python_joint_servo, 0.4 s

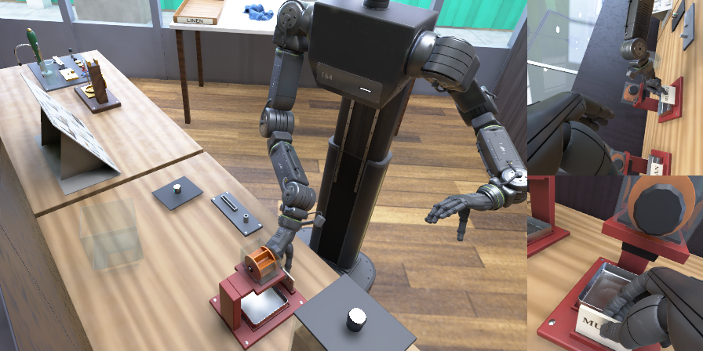R joints 17 -1 -52 76 -19 -53 85, 488 94 64, 13 40 -91, 97 -26 3, 0, tips 13 34 105, 20 45 105, 6 45 106, -8 33 49, -17 32 45. L joints -55 11 48 120 -61 63 54, 227 374 219, 72 -3 -69, -40 80 -45, 81, tips 13 10 103, 18 -89 104, 3 -90 105, -11 -90 102, -24 -88 86. Torso joints 866. Camera 998 377 880, -62 -45 -64, -62 78 5
right.servo_j([0.298, -0.016, -0.908, 1.323, -0.337, -0.927, 1.481])
right.gripper.move(0.000)
right.move_thumb(0.013, 0.034, 0.105)
right.move_index(0.020, 0.045, 0.105)
right.move_middle(0.006, 0.045, 0.106)
right.move_ring(-0.008, 0.033, 0.049)
right.move_little(-0.017, 0.032, 0.045)
left.servo_j([-0.966, 0.195, 0.841, 2.099, -1.065, 1.099, 0.950])
left.gripper.move(0.081)
left.move_thumb(0.013, 0.010, 0.103)
left.move_index(0.018, -0.089, 0.104)
left.move_middle(0.003, -0.090, 0.105)
left.move_ring(-0.011, -0.090, 0.102)
left.move_little(-0.024, -0.088, 0.086)
torso.move(0.866)

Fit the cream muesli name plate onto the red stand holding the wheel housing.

right.servo_j([0.312, -0.015, -0.932, 1.280, -0.342, -0.899, 1.518])
right.move_thumb(0.015, 0.050, 0.098)
right.move_index(0.018, 0.039, 0.103)
right.move_middle(0.005, 0.038, 0.103)
right.move_ring(-0.008, 0.034, 0.049)
left.servo_j([-0.966, 0.197, 0.842, 2.099, -1.064, 1.099, 0.951])
